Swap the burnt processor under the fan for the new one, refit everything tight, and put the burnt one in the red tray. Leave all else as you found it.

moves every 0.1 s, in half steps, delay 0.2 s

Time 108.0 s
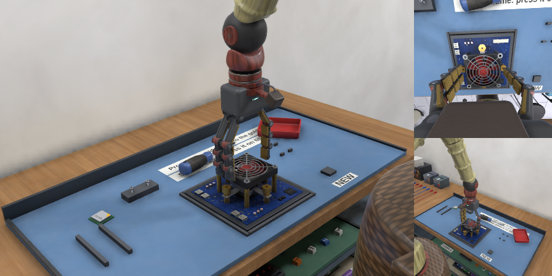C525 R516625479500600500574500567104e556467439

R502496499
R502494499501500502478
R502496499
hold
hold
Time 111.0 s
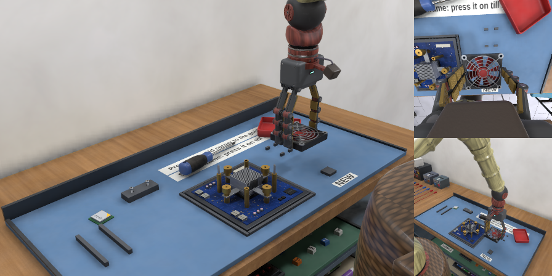C525 R548625509499600500575501567091e573468454

R500552497
R500532497
R503518498500500500500
R502506499
R502500499
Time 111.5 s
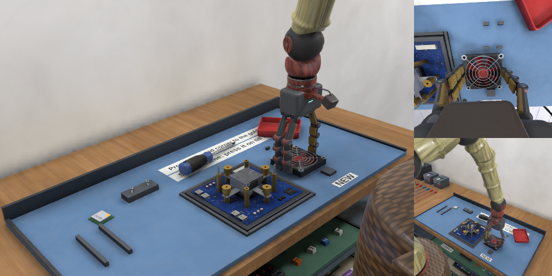C525 R548640509500600500574500567091e569478463

hold
hold
R502500499500500500513
hold
hold
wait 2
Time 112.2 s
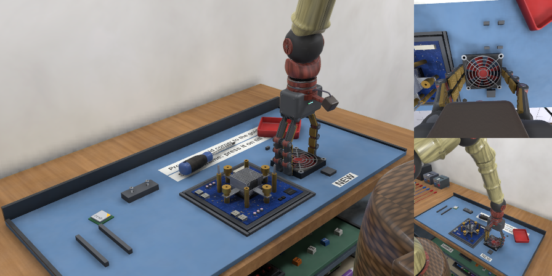C525 R548641509500600500574500567093e568479464

hold
hold
hold
R502468499
R502440499500508500500
R503426500500542500500
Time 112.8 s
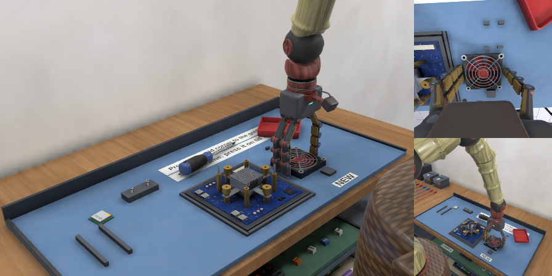C525 R548641509500600500574500567104e568479464

R502434496498580501500
R498440497498600501500
R494448492500606500460
R484462482500606500460
R472474471498604501460
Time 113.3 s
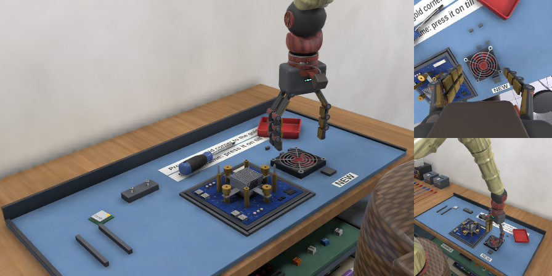C525 R548625509499600500597501524104e572469455

R463486463498604501500
R460494458498606501500
R460498455498606501460
R458498456500604503460
R458496456500604503460
